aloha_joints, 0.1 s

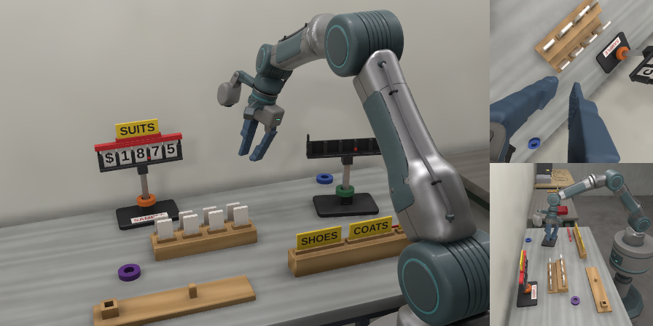R joints 9 36 76 18 58 55, 717 -46 213, 23 23 -95, 92 27 29, 24. Torso joints 124. Base. Camera -397 604 747, 79 -46 -40, -52 -86 -4
[0.162, 0.632, 1.325, 0.314, 1.005, 0.955, 0.27, 0.124, 0.000, 0.000, 0.000]

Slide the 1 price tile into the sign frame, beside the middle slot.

[0.153, 0.707, 1.210, 0.364, 1.140, 1.118, 0.27, 0.124, 0.000, 0.000, 0.000]
